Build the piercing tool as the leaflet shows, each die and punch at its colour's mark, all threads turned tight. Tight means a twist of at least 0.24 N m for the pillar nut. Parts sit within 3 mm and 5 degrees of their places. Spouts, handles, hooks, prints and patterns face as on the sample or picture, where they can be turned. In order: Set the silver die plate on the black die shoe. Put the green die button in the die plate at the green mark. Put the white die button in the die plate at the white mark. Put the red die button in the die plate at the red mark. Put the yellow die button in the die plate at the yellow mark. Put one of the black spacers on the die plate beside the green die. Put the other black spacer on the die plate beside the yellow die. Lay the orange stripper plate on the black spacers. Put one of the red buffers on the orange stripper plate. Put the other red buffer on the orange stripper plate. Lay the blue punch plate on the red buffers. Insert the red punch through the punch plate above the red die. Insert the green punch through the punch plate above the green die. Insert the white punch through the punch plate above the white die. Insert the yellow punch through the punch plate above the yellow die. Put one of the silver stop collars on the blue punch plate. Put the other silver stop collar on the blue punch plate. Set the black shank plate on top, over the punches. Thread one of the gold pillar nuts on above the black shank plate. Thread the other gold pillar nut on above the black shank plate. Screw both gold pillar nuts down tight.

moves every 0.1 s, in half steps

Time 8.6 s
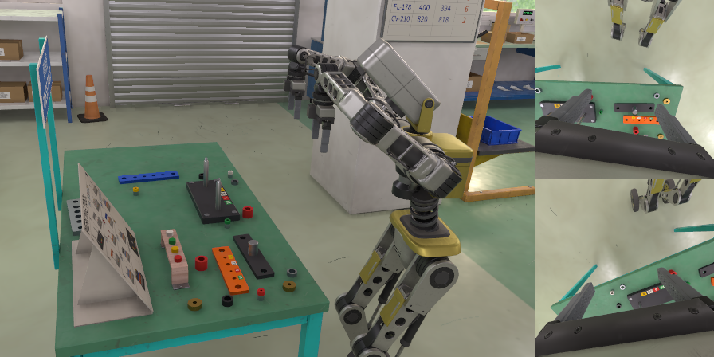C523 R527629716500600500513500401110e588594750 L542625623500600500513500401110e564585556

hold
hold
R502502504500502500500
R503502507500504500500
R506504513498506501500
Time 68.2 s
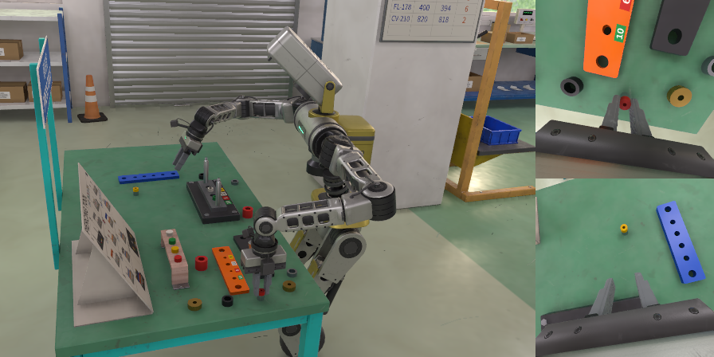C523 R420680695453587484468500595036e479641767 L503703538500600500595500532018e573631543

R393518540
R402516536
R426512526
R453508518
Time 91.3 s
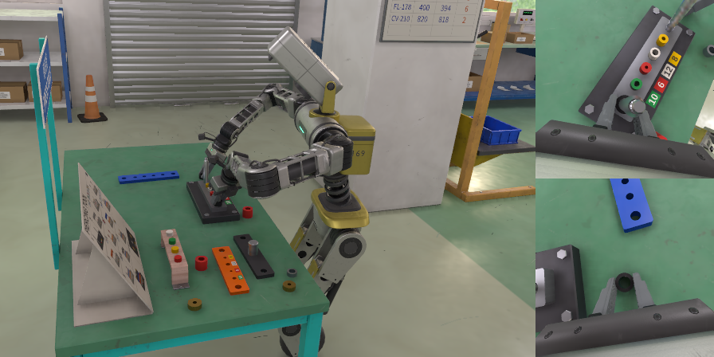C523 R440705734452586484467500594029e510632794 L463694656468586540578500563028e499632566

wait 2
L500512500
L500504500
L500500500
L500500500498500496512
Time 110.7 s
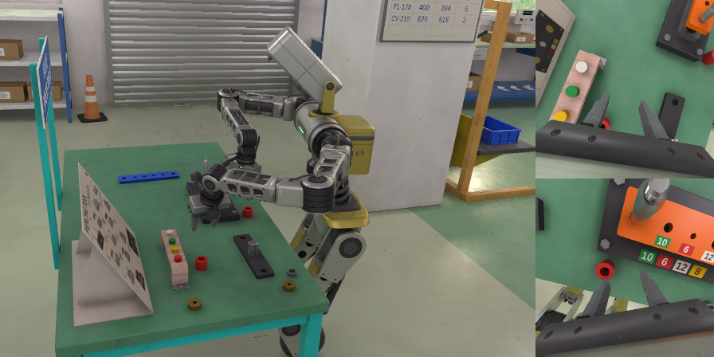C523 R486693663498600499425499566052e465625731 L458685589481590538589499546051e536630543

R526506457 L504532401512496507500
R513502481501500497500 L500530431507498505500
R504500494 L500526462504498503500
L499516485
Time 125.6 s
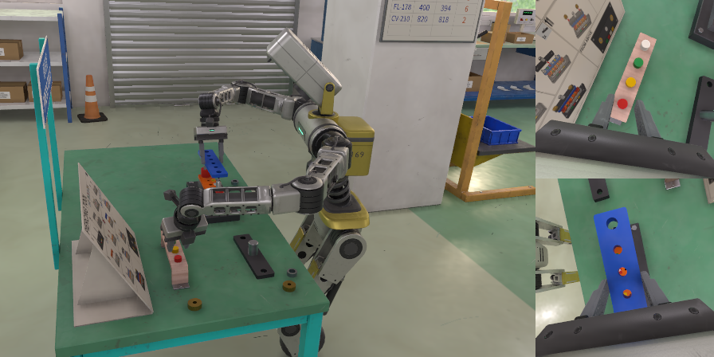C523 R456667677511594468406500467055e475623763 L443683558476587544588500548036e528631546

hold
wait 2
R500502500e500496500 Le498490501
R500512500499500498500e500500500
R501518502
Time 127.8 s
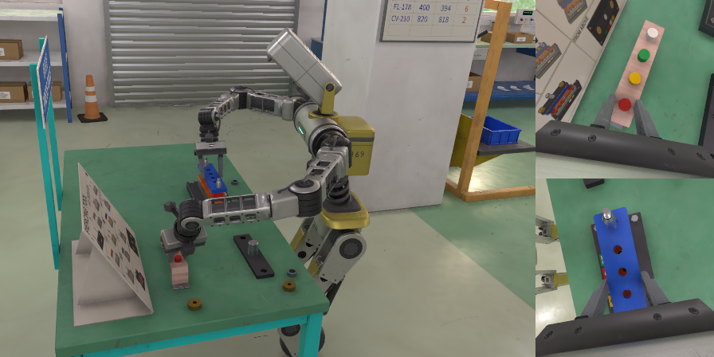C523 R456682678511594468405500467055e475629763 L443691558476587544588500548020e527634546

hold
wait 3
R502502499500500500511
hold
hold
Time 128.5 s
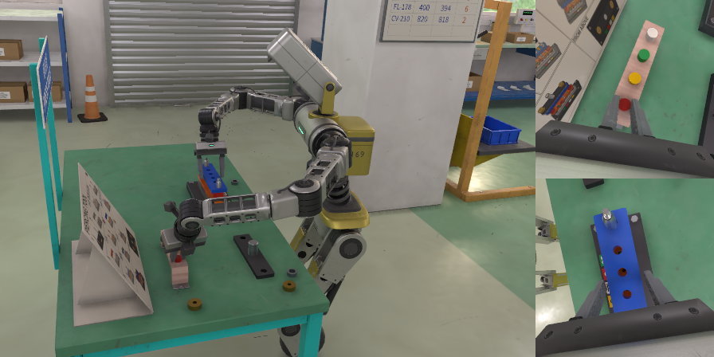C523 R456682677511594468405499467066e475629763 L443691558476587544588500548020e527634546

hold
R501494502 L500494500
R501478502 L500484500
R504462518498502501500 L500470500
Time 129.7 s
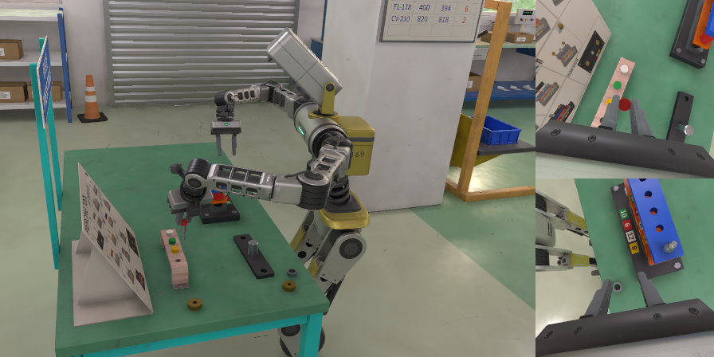C523 R467675719510591459403500476046e508629793 L445670577476587543587500548020e530628545

R529534608495506498500 L514480622e493488503
R529534606495506498500 L515478624e479486508
R526532601496504500500 L515478624e472488511
R521526581497504499500e566498508 L512480623e461486516
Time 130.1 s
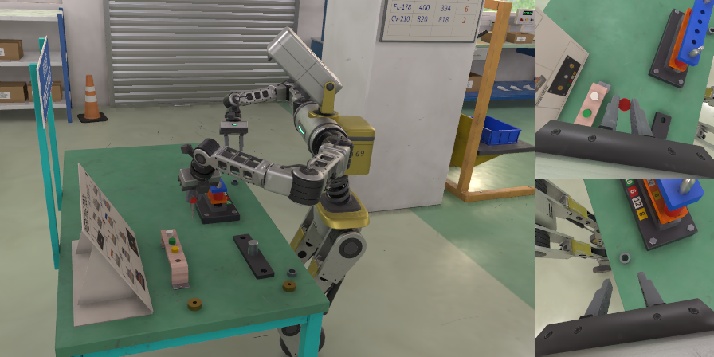C523 R473682741509589455402499480046e530627799 L448665604476587543588500548020e526625546

R515520555 L512480623e455484522
R507510532499502498500 L512480623e446480530
L514478622
R501502502500500500500 L514478622
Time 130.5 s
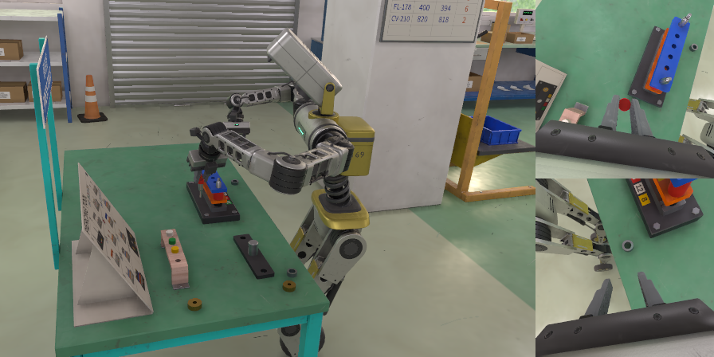C523 R475684747509588454402500481046e536628799 L451661630476587543588500548020e515621553

L515476624
R500500500 L515482624
L512484623
L512496618
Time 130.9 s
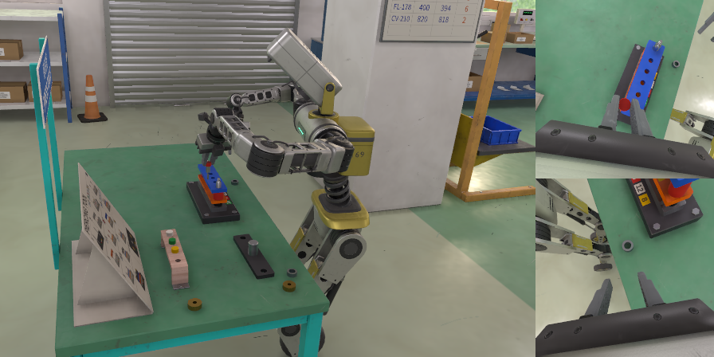C523 R475684747509589454402500481046e536628799 L454658654476587543588500548020e500616566

L513518611e444486578
L512528590e457492567
L507522561
L502514532
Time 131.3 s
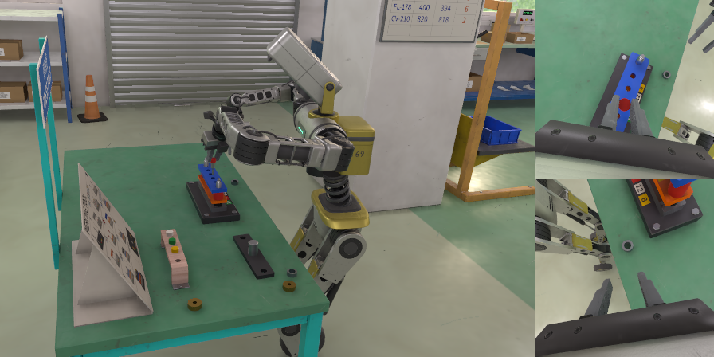C523 R475684747509589454402500481046e536628799 L456662674476587544588500548020e491614580

L502506513
hold
hold
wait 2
L499510498
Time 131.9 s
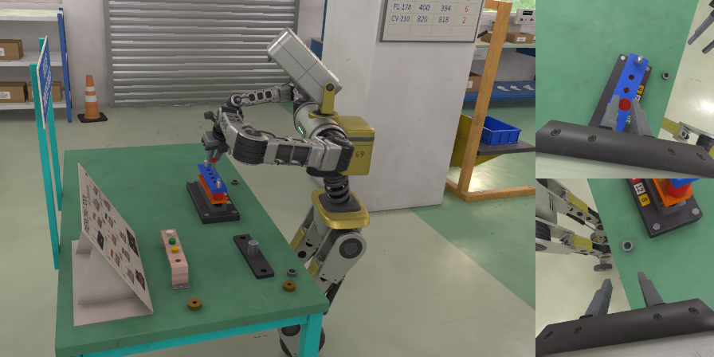C523 R475684747509589454402500481046e536628799 L456663675476587544588500548020e490615582

L499522498
L500526500
L500526500
L500530500
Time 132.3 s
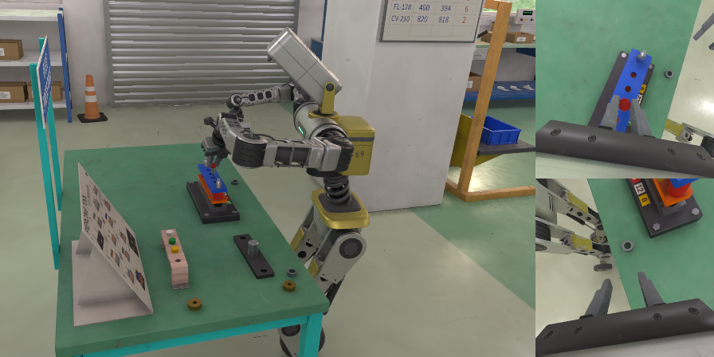C523 R475684747509589454402500481046e536628799 L456669675476587544588500548020e489617581

L500536500
L500538500
L500536500
L500528500
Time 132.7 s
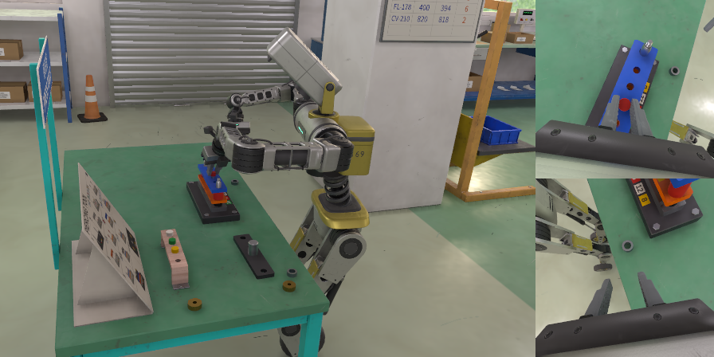C523 R475684747509589454402500481046e536628799 L456676675476587544588500548020e489621582

L500520500
L500510500
hold
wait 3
L500502500500500500511
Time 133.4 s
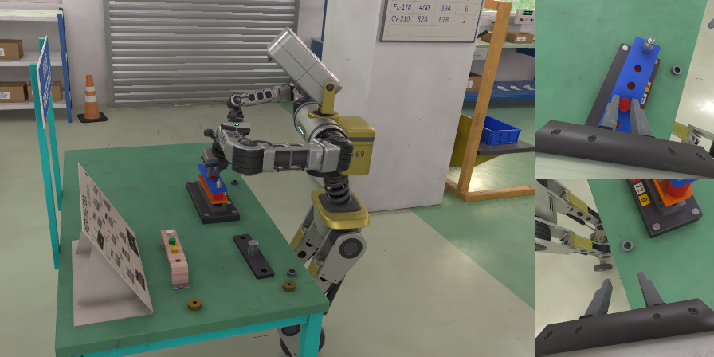C523 R475684747509589454402500481046e536628799 L456678675476587544588500548020e489623582

hold
hold
hold
L500490500
L500474500
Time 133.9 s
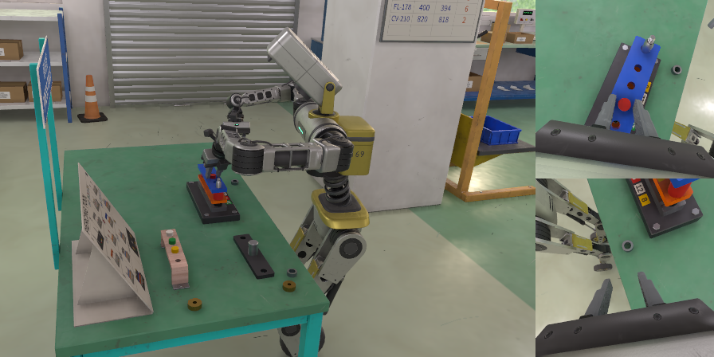C523 R475684747509589454402500481046e536628799 L456678675476587544588500548031e489623582

L495460476
L486458438
L478468402e549488426
L475484383
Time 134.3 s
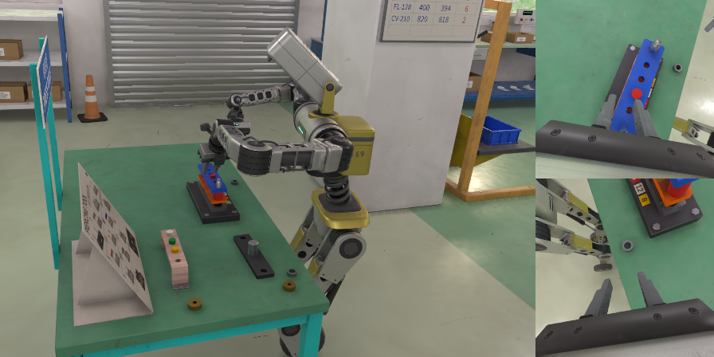C523 R475684747509588454402500481046e536628799 L454670663476587544587500548031e495620572

L475502379500500500505
L473516378
L473524378
L473524378
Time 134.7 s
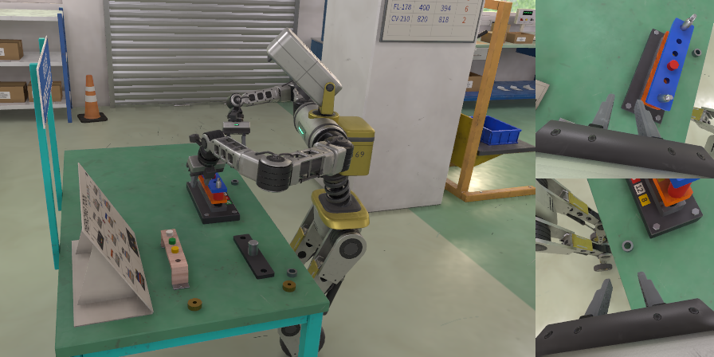C523 R475684747509588454402500481046e536628799 L448672637476586544587500549036e508624557

L473522378
L473522378e545514469
L473524378e540510477
L472524376e527510483
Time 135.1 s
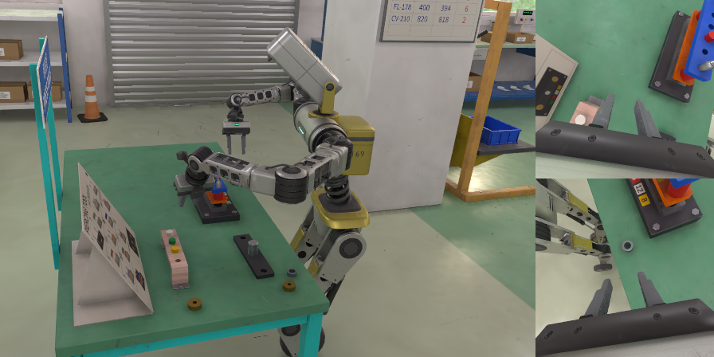C523 R475684747509588454402500481046e536628799 L442677610476586544587500549036e518628550

L472524381
L473522384
L478518404
L486512434
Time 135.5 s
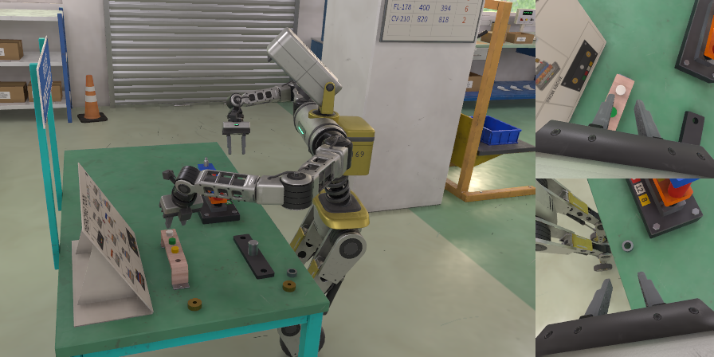C523 R475684747509589454402500481046e536628799 L437681586476586544587500549036e521631549

L492506464
L496504487
hold
hold
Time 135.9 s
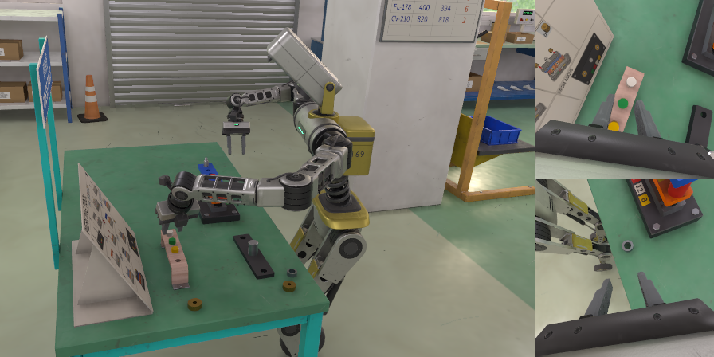C523 R475684747509589454402500481046e536628799 L435683581476586544587500548036e520631549

hold
hold
L500508500
L500520500
L500530500
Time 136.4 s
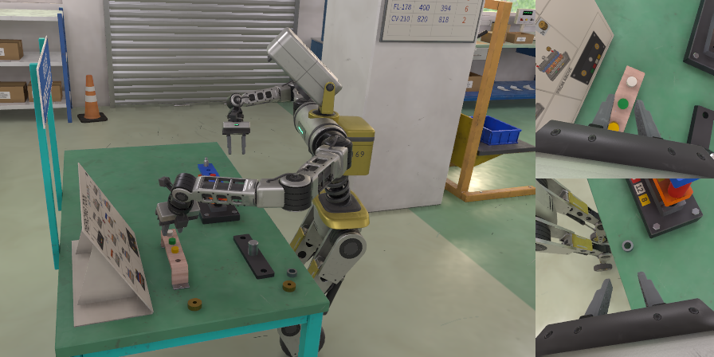C523 R475684747509589454402500481046e536628799 L435684581476587544587500549036e520632549

L499532503498502501500
L499530503
L500522500
L501512497
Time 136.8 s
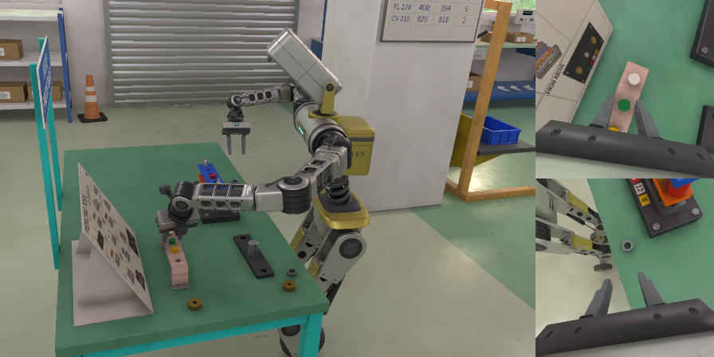C523 R475684747509589454402500481046e536628799 L435690581476587543588501548036e520634550

hold
hold
L500500500500500500464
hold
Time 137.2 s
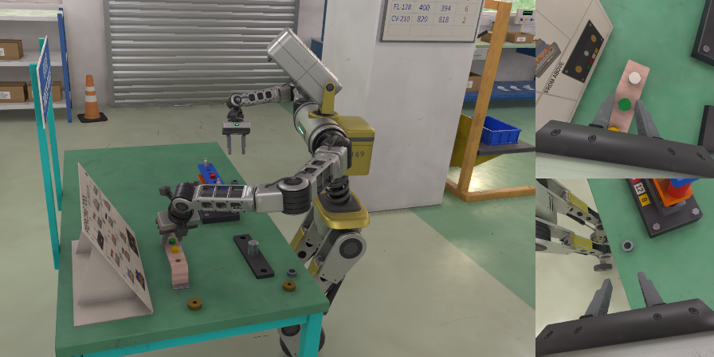C523 R475684747509589454402500481046e536628799 L435691581476587543588501548022e520634550

hold
hold
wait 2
L500490500
L500478500
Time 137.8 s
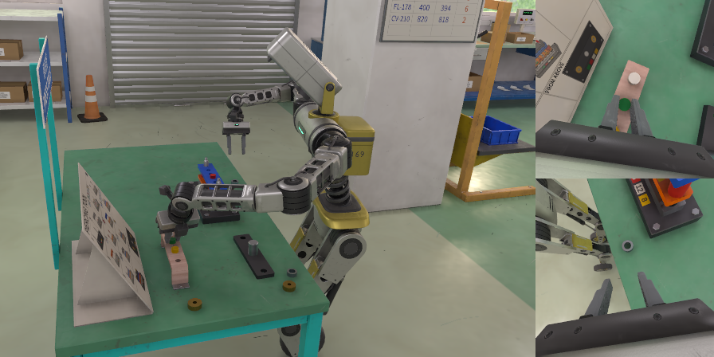C523 R475684747509589454402500481046e536628799 L435690581476587543588501548020e520634549

L500462500
L500452500
L500448500
L501448506
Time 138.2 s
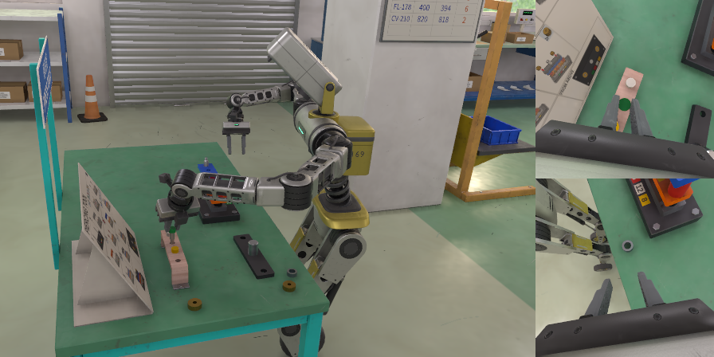C523 R475684747509589454402500481046e536628799 L435680581476587543588501548020e520631549

Re500502500 L508446531e502474499
L516444561
L526452592
L531462611
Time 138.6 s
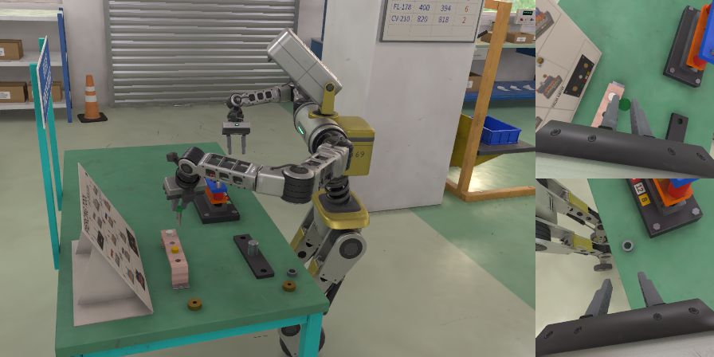C523 R475684747509589454402500481046e536628799 L440669596476587543588501548020e521626549

L533468620
L533468620
L533468620e467472523
L535468619
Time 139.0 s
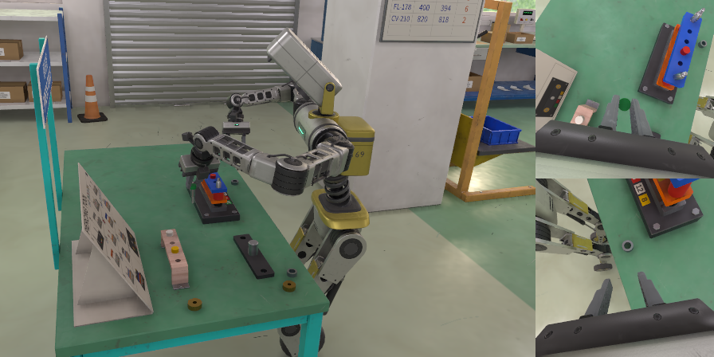C523 R475684747509589454402500481046e536628799 L447662622476587543588501548020e516622552

L535468619
L533468620
L534468621
L533474620
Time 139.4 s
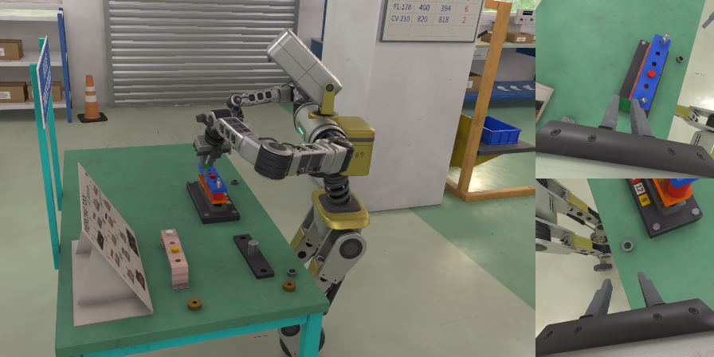C523 R475684747509589454402500481046e536628799 L453656645476587543588501548020e506616561

L529500608e448474563
L526526592e455484559
L519538562
L509534533
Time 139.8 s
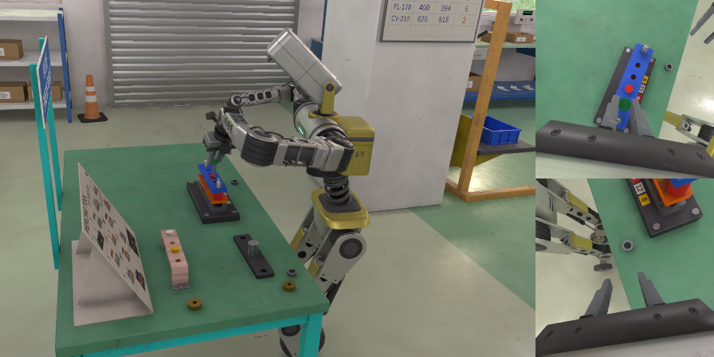C523 R475684747509589454402500481046e536628799 L459661665476587543588501548020e496612573

L503520512
L501508502
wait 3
L500498500
hold
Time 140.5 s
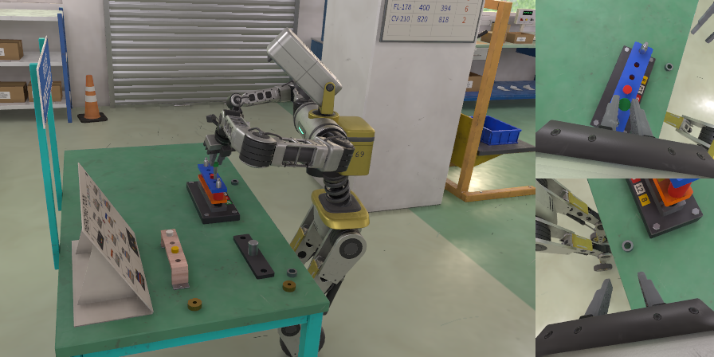C523 R475684747509589454402500481046e536628799 L459663666476587543588501548020e495613574

hold
hold
L500510500501500497500
L500522500
L500528500
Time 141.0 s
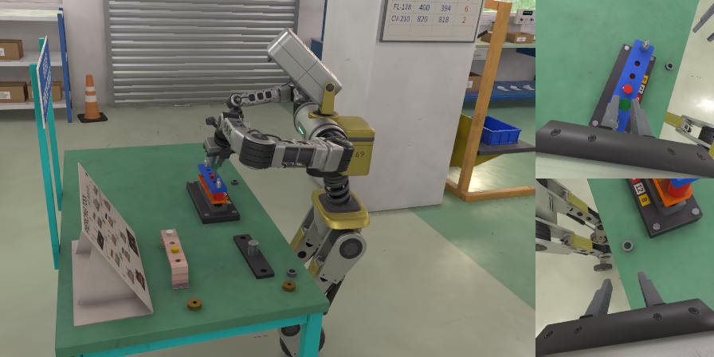C523 R475684747509589454402500481046e536628799 L459666666477587544588499548020e495615574

L502526499
L502530499
L500536500
L500538500
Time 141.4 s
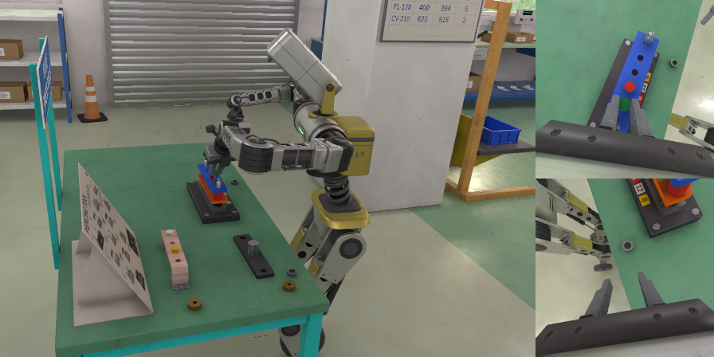C523 R475684747509589454402500481046e536628799 L459673666477587544588499548020e494618574

L500534500
L500528500
L500520500
L500510500
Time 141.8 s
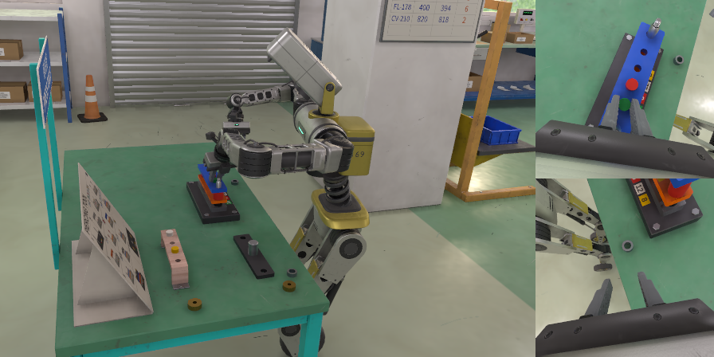C523 R475684747509589454402500481046e536628799 L459678666477587544588499548020e493621574

hold
hold
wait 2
L500502500500500500511
hold
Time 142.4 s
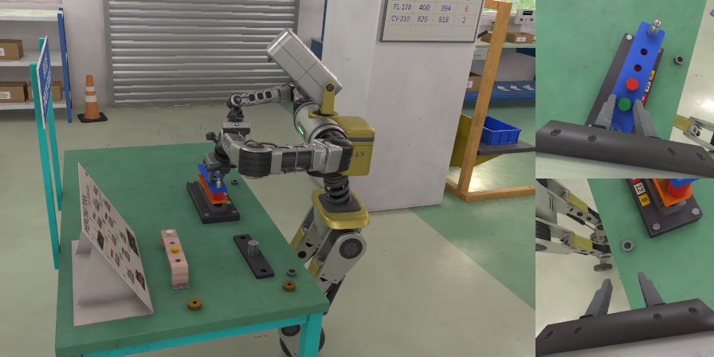C523 R475684747509589454402500481046e536628799 L459678666477587544588500548031e493621574

hold
hold
L500490500
L500474500
L491458482
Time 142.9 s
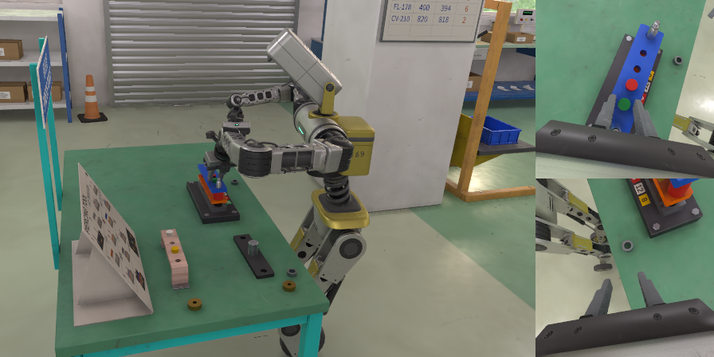C523 R475684747509589454402500481046e536628799 L459676666477587544588500548031e494620574

L480446450
L469458417
L462484396e550502443
L457512387500498500505
